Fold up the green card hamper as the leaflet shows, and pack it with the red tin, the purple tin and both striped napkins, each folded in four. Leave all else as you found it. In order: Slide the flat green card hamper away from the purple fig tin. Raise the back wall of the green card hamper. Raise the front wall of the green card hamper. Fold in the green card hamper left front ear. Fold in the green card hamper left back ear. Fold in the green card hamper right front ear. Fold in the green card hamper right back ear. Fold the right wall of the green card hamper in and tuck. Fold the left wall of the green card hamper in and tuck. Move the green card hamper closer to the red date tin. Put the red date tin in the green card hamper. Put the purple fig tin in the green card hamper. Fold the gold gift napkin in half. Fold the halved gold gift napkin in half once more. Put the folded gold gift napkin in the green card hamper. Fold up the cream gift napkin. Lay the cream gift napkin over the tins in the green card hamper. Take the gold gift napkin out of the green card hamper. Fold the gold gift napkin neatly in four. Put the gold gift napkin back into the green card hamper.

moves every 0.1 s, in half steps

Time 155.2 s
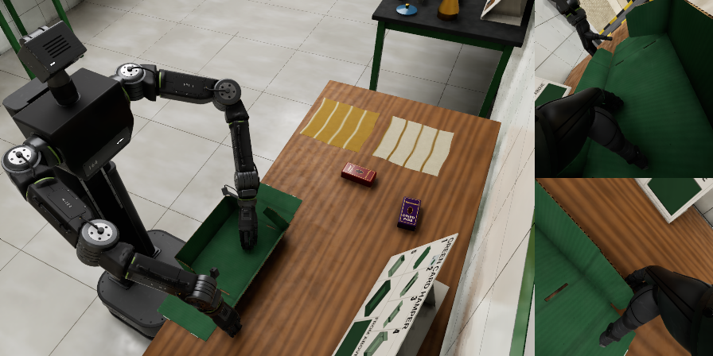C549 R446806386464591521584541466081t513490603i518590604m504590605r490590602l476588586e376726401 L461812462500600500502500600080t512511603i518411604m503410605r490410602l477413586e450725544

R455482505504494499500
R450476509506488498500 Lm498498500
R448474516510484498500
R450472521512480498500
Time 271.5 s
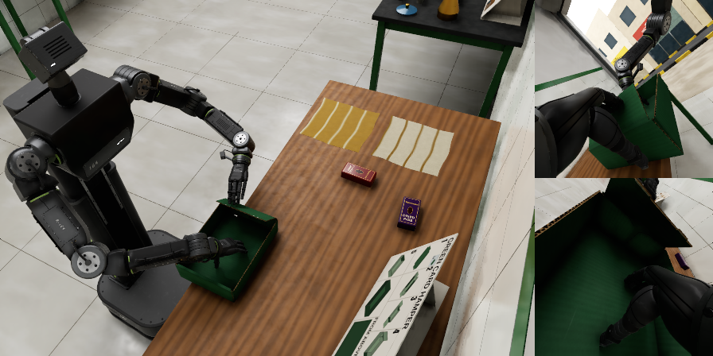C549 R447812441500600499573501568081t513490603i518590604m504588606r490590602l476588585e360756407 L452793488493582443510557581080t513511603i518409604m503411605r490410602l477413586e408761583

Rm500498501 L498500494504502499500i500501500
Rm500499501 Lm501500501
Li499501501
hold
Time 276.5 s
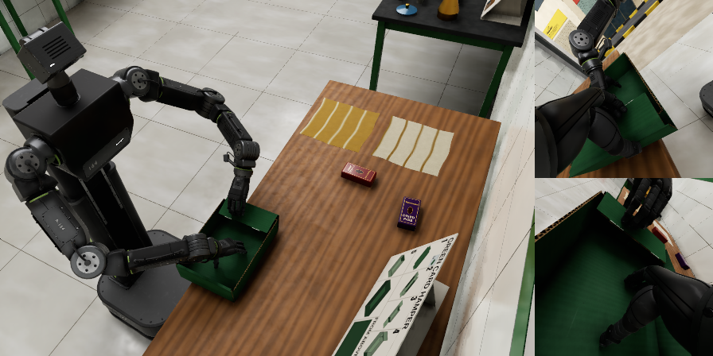C549 R447812441500600499573501568081t513490603i518590604m503590605r490590602l476588585e360756408 L454797482498600493533507594051t512494604i518430606m504431604r490430602l477428592e428754570

Rm500503500 Lt501484499
Lt501483499i500504500
Lt502482498m499506500
Lt502481498i500505500
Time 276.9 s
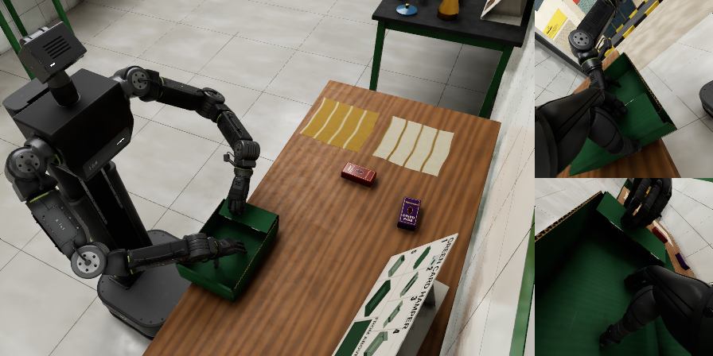C549 R447812441500600499573501568081t513490603i518590604m503590605r490590602l476588585e360756408 L454797482498600493533507594049t512492604i518431606m504430604r490434602l477432592e428754570

Lt502480498m500507500
Lt501485497i500507499m500509500r500504500l500504500
Lt500492499m500509500r500507500l500507500
Lt500496499i500502499r500507500
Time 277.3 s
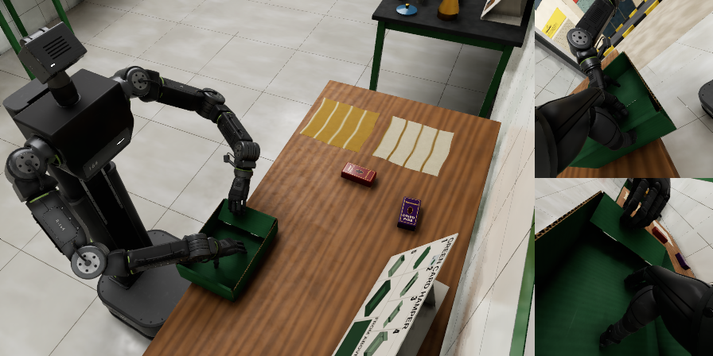C549 R447812441500600499573501568081t513490603i518590604m504590605r490590602l476588585e360756407 L454798482498600493533507594029t513478603i518439605m503436605r490437602l477436592e428754570

Rm500502501 Lt500499500i500498500m500505499
Lt500501500i500497500m500504499
Lt500501500i500497500
Lt500501500m500502500
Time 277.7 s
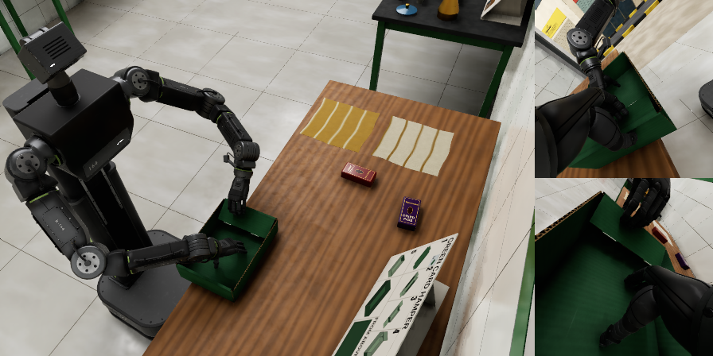C549 R447812441500600499573501568081t513490603i518590604m504590605r490590602l476588585e360756407 L454797482498600494533507594031t513481604i518437605m503438605r490441602l477439592e428754570

L500502500t500501500i500498500
Lt500501500
Rm499501500
Lt500501500
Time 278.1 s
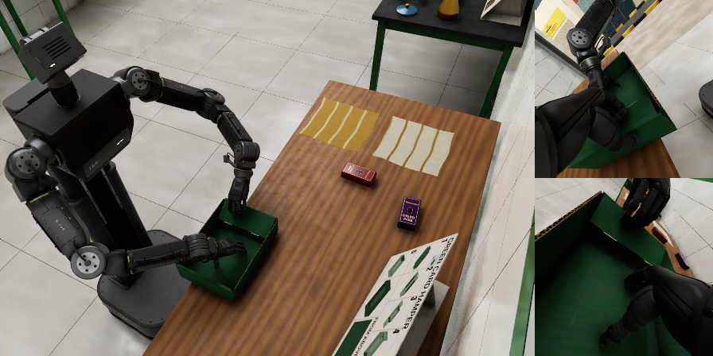C549 R447812441500600499573501568081t513490603i518590604m504590605r490590602l476588585e360756407 L454798482498600493533507594033t513483604i518435605m503439605r490442602l477439592e428754570

hold
hold
Li500499501
hold
hold
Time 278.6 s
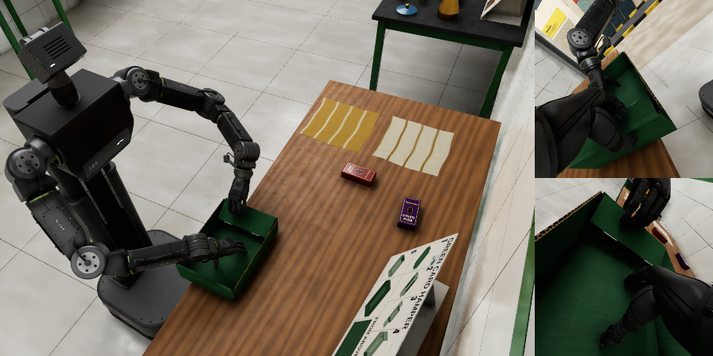C549 R447812441500600499573501568081t513490603i518590604m503590605r490590602l476588585e360756407 L454798482498600493533507594034t513483604i518434606m503439605r490442602l477439592e428754570

L499496503487500505500
L500490504476500509500
L500490504466500513500
L498492501465500514500
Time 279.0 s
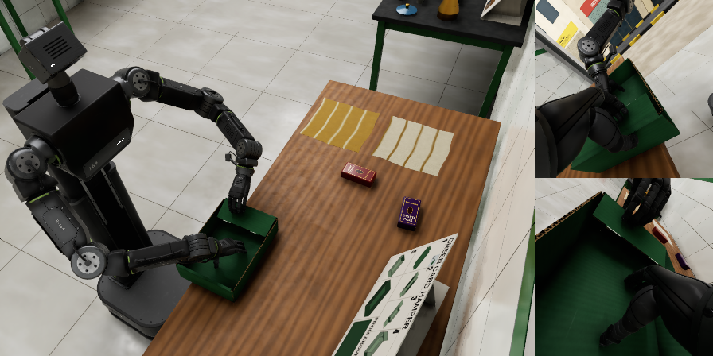C549 R447812441500600499573501568081t513490603i518590604m503590605r490590602l476588585e360756407 L454796482494598481533520592035t513484604i518434606m503439605r490442602l477439592e426755572

L496498495471500509500
L494504490t500499500
L492508486502500499500
L492512486517500494500
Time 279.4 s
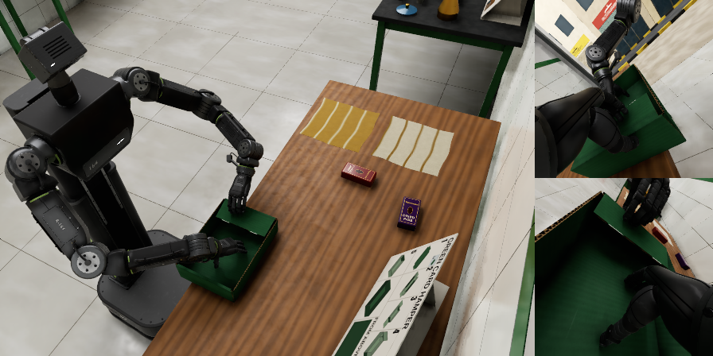C549 R447812441500600499573501568081t513490603i518590604m503590605r490590602l476588585e360756407 L453797481491596474532527591037t512487604i518434606m503440605r490442602l477439592e424757572

Rm500501500 L492514486529502491500
L491516488532502490500
L494514490534502489500
L495514491534502487500
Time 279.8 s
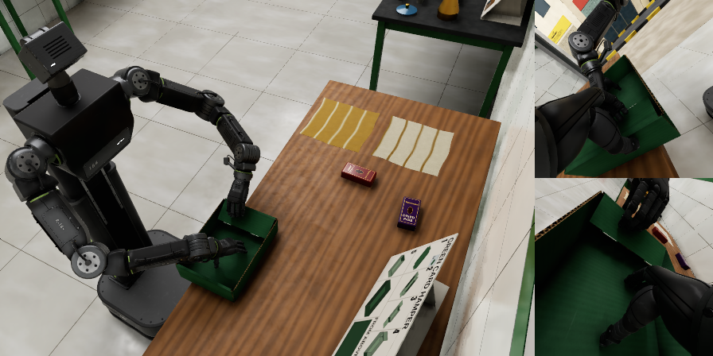C549 R447812441500600499573501568081t513490603i518590604m503590605r490590602l476588585e360756408 L453799480497600492534509594040t511489604i518434606m503440605r490442602l477439592e427756569

L495510493524500491500
L496506495515500494500
L497504497
Rm500501501
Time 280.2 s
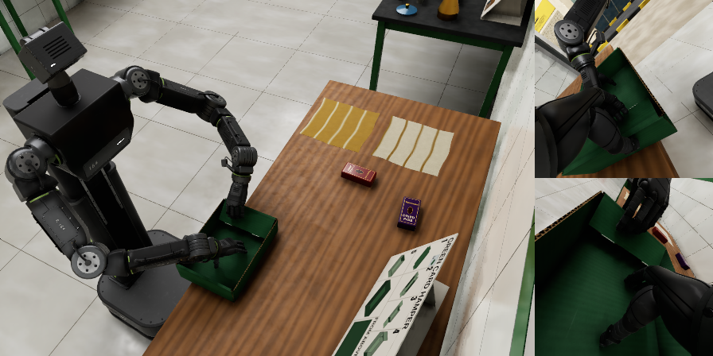C549 R447812441500600499573501568081t513490603i518590604m503590605r490590602l476588585e360756408 L453800480500600500534499594040t512489604i518434606m503440605r490442602l477439592e429755566

hold
hold
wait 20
R497508499 L499510503502502499500t502490499i500502499
R497510499 L500520506506504498500t502487499i500504499m500501500
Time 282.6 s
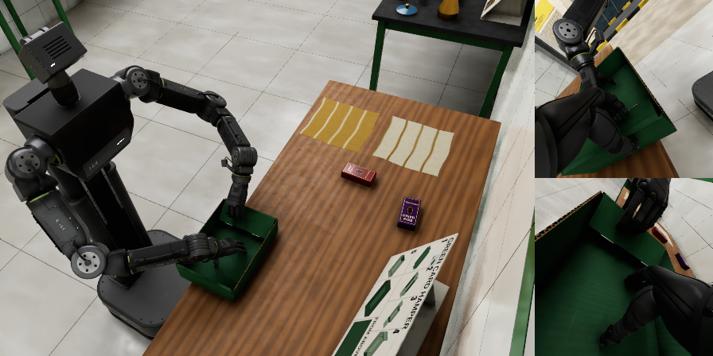C549 R447812441500600499573501568081t513490603i518590604m503590605r490590602l476588585e360756407 L453800480501600501535499594038t512488604i518435605m503439605r490442602l477439592e429755566

R497512499 L502526510509506496500
R498514501 L502526512511506496500m500502500r500501500
L504522511509508496500t501490499i500502500m500503500r500502499l500501500
L504518511508506499500t501491499i500503500m500505499r500503499l500502500
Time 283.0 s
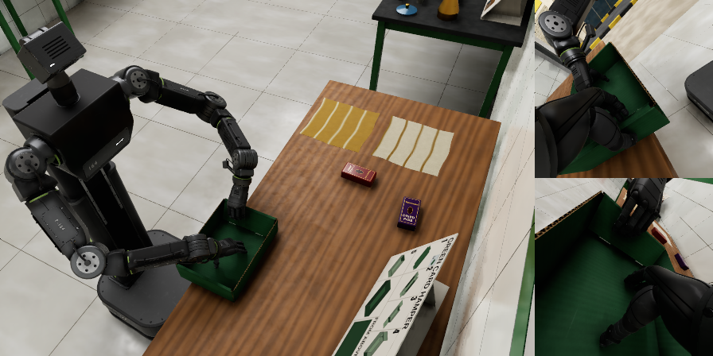C549 R447813441501600499573500568081t513490603i518590604m504590605r490590602l476588585e360756408 L453804482503600506538493592028t513481604i518438605m503440605r490442602l477440592e430755565

L504514511t501491498i500504500m500505499
Rm500501501 L504512509504502500500t500490498i500504500m500506499l500502500
Lt500490498i500504499m500506499r500502500l500503500
Lt500490498i500504499m501506499r500503500
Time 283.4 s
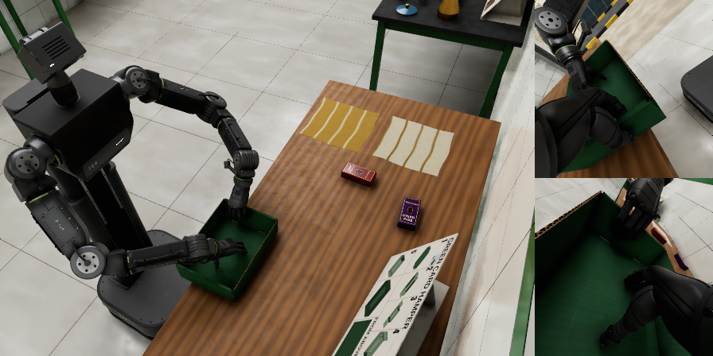C549 R447813441501600499573500568081t513490603i518590604m504590605r490590602l476588585e360756408 L454805483504600508539491591019t513475603i518443604m503443604r490444601l477443592e430755565

Rm499501501 L501504502500500500500t500490498i500504499m501507499l500502499
Lt500488497i500504499m501508498r500504499l500502499
Lt500487496i500505499m500509497r500505499
Lt500485495i499505499m500507498l500502500
Lt500486496i499504499r500501500
Lt500488497i500502500m500506499
Lt499492498i500500501m500505499
Lt499495499i500498501r500501500
Rm499501502 Lt499497499i500497500m500504499
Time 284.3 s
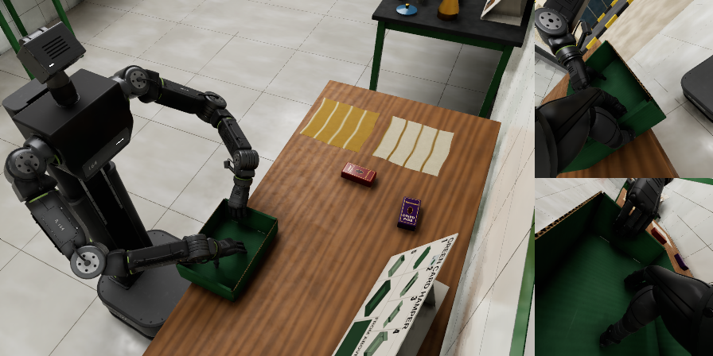C549 R447813441501600499573500568081t513490603i518590604m504590605r490590602l476588585e360756408 L454804483504600508540491591019t512475604i517444605m503443605r489444602l477446591e430755565

Lt499499500i500497500r501500500
Lt499500500i500499500m500503500
Li500499500
hold
Lt500501500r499500500
Lm500502499
hold
Rm499502500 Lt501497500
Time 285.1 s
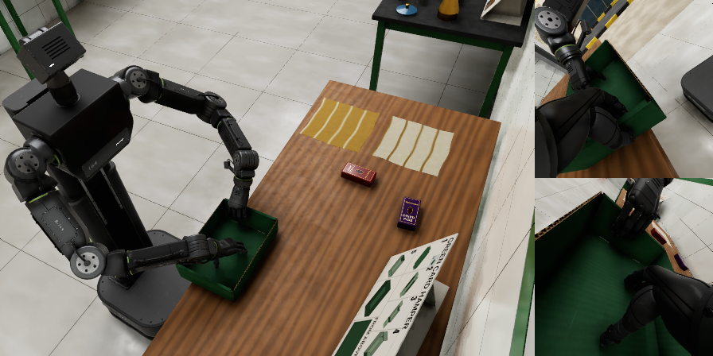C549 R447812441501600500573500568081t513490603i518590604m504590606r490590602l476588585e360757408 L454805483504600508539491591022t512477604i517441605m503443605r489443602l477446591e430755564

Lt501493499i500502500m500504500
Lt502491498i500504500r500501500
Lt501493498
Lt501496499i500501500
Lt501498500i500499500m500504499
Lt500499500i500498500m500503499
R498512501 Lt500499500i500498500
Lt500500499i500498500
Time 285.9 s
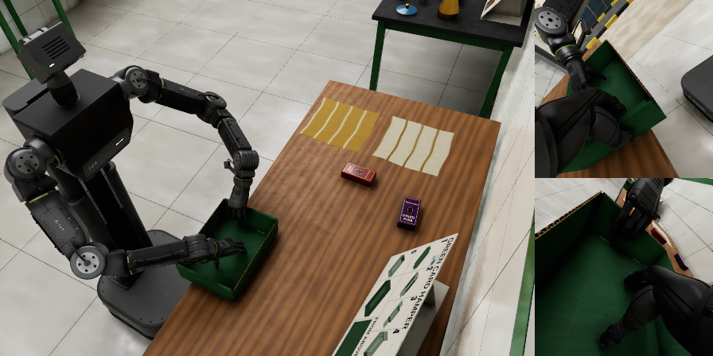C549 R447813441501600499573500568081t513490603i518590604m504590605r490590602l476588585e360757408 L454805483504600508540491591021t512477604i518442605m503443605r489443602l477446591e430755564

Rm498501501 L500504504498500501500t501492498i500503500m500505499
L500502506493500503500t503477491i500511497m501509497r501503499
L504502509488500507500t505464481i499519493m501513495r501505499
L504502509484500508500t506462478i499519492m501516493r501507498
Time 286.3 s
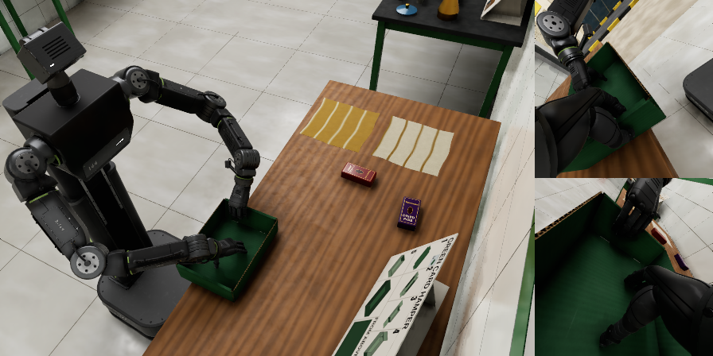C549 R447813441501600500573500568081t513490603i518590604m503590605r490590602l476588585e360756408 L454805483502600504540496592016t512473603i517446604m504443605r490444602l477446591e430755566

L504500509484500508500t506462478i499519493m500517493l500501500
L504500509484500508500i500520492m500518492r500507498l500503500
L504500509482498509500
L505500509481498507500r500508498l501504499
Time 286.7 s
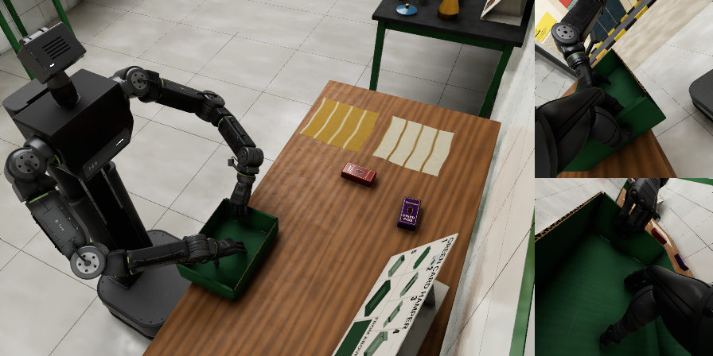C549 R447813441501600500573500568081t513490603i518590604m503591605r490590602l476588585e360757408 L455805484497600495541506591014t511472603i516446604m502444605r489444602l476446592e428755568

L504500509481498507500
Rm499499501 L506500510481498507500
L506500510479498508500
L504498509479498508500t506467480m502514493r501508498l501505499
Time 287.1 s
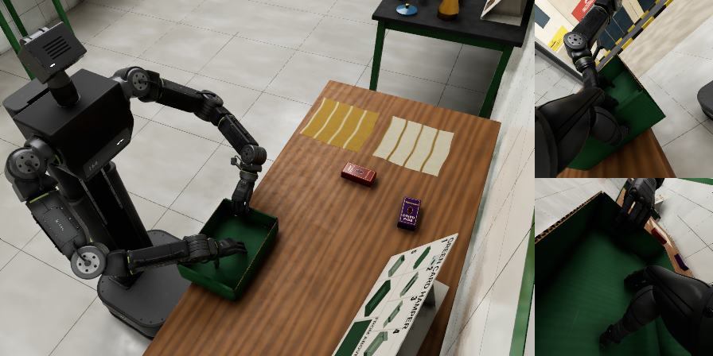C549 R447813441501600499573500568081t513490603i518590604m503591605r490590602l476588585e360757408 L455805485493599485540517590003t512466601i516450603m502449604r489448601l477446592e426756570

L503498507479498508500t506469481i501518492m502515494r501505499l501506499
Rm499498502 L503498507481498507500
Rm499497502 L503498507482498509500
Rm499495502 L504498509482498509500r500506498l501507499
